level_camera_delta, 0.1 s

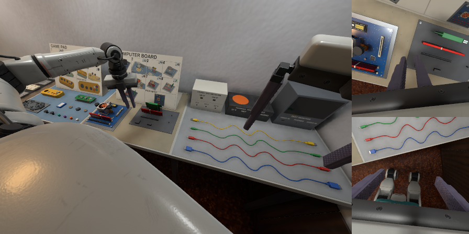R 220 201 129, 0 100 0, 79 0 -61, 128. L -241 412 478, 0 100 0, 99 0 16, 20. Head 38 46. Camera 497, 0 73 69, 100 0 0

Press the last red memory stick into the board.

R500500500500500500500 L534500506500456500500 E499500
